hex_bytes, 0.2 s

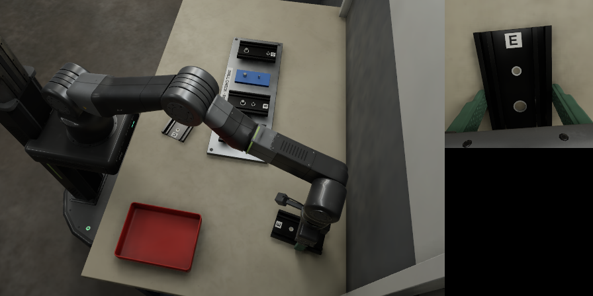R 221 914 265, 0 100 0, 36 0 93, 80. Base. Camera 929, 0 87 50, 100 0 0

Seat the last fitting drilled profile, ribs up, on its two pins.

8008077567FB8077F1759800800800
